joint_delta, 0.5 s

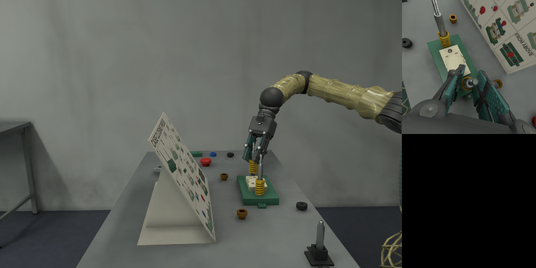R joints 126 75 58 133 89 55 18, 611 -259 103, 41 35 -84, 65 -76 0, 27. Torso joints 456. Camera 946 785 439, -14 -96 -22, -99 15 -2

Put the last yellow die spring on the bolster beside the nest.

R484500486503473481508484
